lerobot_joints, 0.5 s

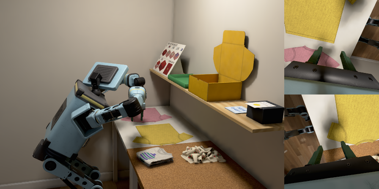R joints 153 40 -95 117 -64 92 -14, 422 -151 969, 0 0 -100, 100 0 0, 59. L joints 150 27 -96 96 113 -94 -22, 500 101 980, 0 0 -100, -100 1 0, 59. Torso joints 290. Base. Camera -6 -1941 1636, 24 94 -25, 97 -25 1
{"right_j1.pos": 153.1, "right_j2.pos": 39.8, "right_j3.pos": -95.3, "right_j4.pos": 117.1, "right_j5.pos": -64.4, "right_j6.pos": 92.0, "right_j7.pos": -13.5, "right_grip.pos": 54, "left_j1.pos": 149.8, "left_j2.pos": 26.9, "left_j3.pos": -95.5, "left_j4.pos": 96.1, "left_j5.pos": 113.3, "left_j6.pos": -94.1, "left_j7.pos": -21.6, "left_grip.pos": 54, "t1.pos": 290.3, "forward.pos": 0.0, "left.pos": 0.0, "turn_left.pos": 0.0}

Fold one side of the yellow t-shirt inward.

{"right_j1.pos": 150.1, "right_j2.pos": 40.2, "right_j3.pos": -96.6, "right_j4.pos": 120.1, "right_j5.pos": -67.9, "right_j6.pos": 89.2, "right_j7.pos": -11.6, "right_grip.pos": 50, "left_j1.pos": 146.9, "left_j2.pos": 28.1, "left_j3.pos": -96.5, "left_j4.pos": 99.9, "left_j5.pos": 110.4, "left_j6.pos": -91.2, "left_j7.pos": -19.6, "left_grip.pos": 50, "t1.pos": 290.3, "forward.pos": 0.0, "left.pos": 0.0, "turn_left.pos": 0.0}
